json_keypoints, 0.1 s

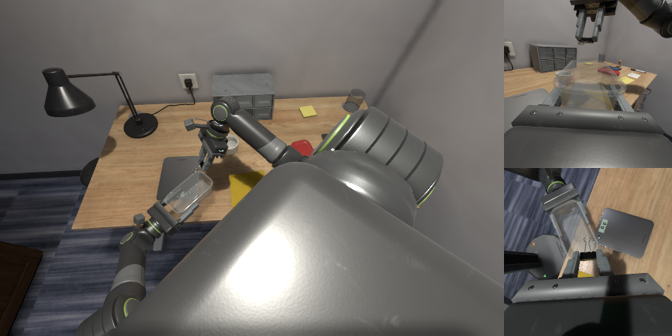R 480 -238 959, 13 51 -85, 94 -34 -6, 31. L 470 -130 866, 0 -100 0, -100 0 0, 77. Camera 101 -55 1547, 35 -40 -85, -75 -66 0
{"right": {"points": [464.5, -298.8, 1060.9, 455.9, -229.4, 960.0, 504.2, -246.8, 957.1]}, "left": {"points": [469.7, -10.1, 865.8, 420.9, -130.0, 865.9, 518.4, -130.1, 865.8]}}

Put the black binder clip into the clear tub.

{"right": {"points": [469.1, -258.8, 1056.0, 450.6, -188.5, 957.7, 497.5, -193.2, 956.8]}, "left": {"points": [469.9, -9.6, 865.6, 439.8, -129.6, 866.0, 499.8, -129.7, 865.9]}}
